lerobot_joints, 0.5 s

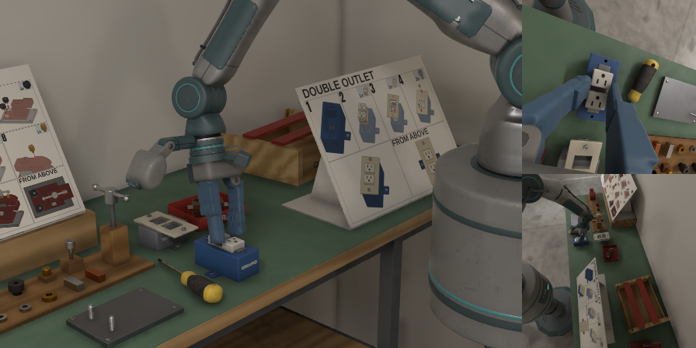R joints -42 49 100 24 44 17, 375 397 929, -31 9 -95, -8 99 12, 30. Torso joints 304. Base. Camera -756 1248 1555, 72 -60 -34, -65 -76 -1
{"j1.pos": -41.6, "j2.pos": 49.1, "j3.pos": 99.8, "j4.pos": 23.6, "j5.pos": 43.6, "j6.pos": 16.8, "grip.pos": 34, "t1.pos": 304.5, "forward.pos": 0.0, "left.pos": 0.0, "turn_left.pos": 0.0}

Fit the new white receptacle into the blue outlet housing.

{"j1.pos": -41.4, "j2.pos": 49.9, "j3.pos": 99.5, "j4.pos": 24.4, "j5.pos": 43.1, "j6.pos": 15.9, "grip.pos": 49, "t1.pos": 304.4, "forward.pos": 0.1, "left.pos": -0.2, "turn_left.pos": 0.0}
